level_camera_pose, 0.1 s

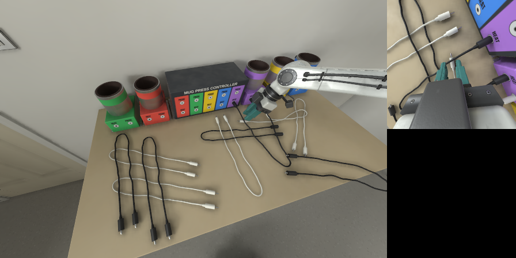R 250 446 397, -38 93 1, 5 0 100, 23. Base. Head -14 54. Camera 497, 0 81 58, 100 0 0
R562611349462593501505500600023 B500500500 E500500

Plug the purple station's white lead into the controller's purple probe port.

R562617349462593502505500600023 E499500
